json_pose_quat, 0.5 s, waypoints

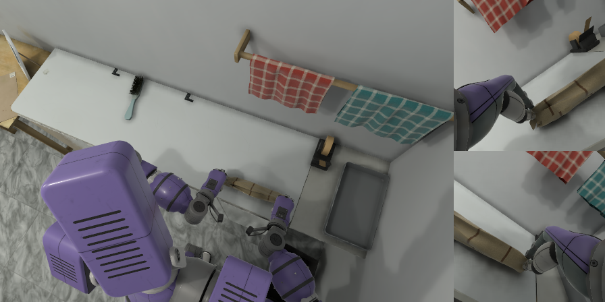R 387 -212 851, 37 -1 -93, 93 -1 37, 0, tips 15 39 125, 21 52 126, 4 48 125, -13 47 122. L 390 26 851, 38 0 -93, -93 1 -38, 0, tips 14 -38 125, 20 -51 126, 4 -49 127, -12 -47 121. Base. Camera 144 -190 1965, 30 21 -93, 39 -92 -8
{"right": {"position": [0.387, -0.212, 0.851], "rotation": [0.137, 0.699, 0.690, 0.132], "gripper": 0.000, "thumb": [0.015, 0.039, 0.125], "index": [0.021, 0.052, 0.126], "middle": [0.004, 0.048, 0.125], "ring": [-0.013, 0.047, 0.122]}, "left": {"position": [0.390, 0.026, 0.851], "rotation": [0.136, -0.689, 0.698, -0.137], "gripper": 0.000, "thumb": [0.014, -0.038, 0.125], "index": [0.020, -0.051, 0.126], "middle": [0.004, -0.049, 0.127], "ring": [-0.012, -0.047, 0.121]}, "base": [0.000, 0.000, 0.000]}

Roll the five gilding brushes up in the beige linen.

{"right": {"position": [0.397, -0.212, 0.862], "rotation": [0.130, 0.700, 0.690, 0.131], "thumb": [0.017, 0.056, 0.118], "index": [0.020, 0.040, 0.121], "middle": [0.004, 0.044, 0.123]}, "left": {"position": [0.401, 0.027, 0.862], "rotation": [0.134, -0.690, 0.699, -0.131], "thumb": [0.016, -0.057, 0.118], "index": [0.020, -0.039, 0.121], "middle": [0.005, -0.043, 0.123]}}
